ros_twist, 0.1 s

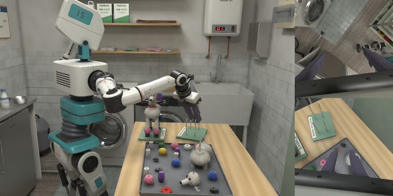R 319 -618 198, 54 0 -84, -1 -100 0, 37. L 350 477 437, 0 0 -100, 0 -100 0, 128. Base. Camera -689 -1346 621, 66 71 -25, 73 -68 1

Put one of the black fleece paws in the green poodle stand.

right_twist: {linear: {x: 0.104, y: 0.020, z: -0.076}, angular: {x: 0.00, y: 0.10, z: 1.05}}
right_gripper: {position: 0.037}
left_twist: {linear: {x: 0.000, y: 0.000, z: 0.000}, angular: {x: 0.00, y: 0.00, z: 0.00}}
left_gripper: {position: 0.128}
cmd_vel: {linear: {x: 0.000, y: 0.000}, angular: {z: 0.00}}
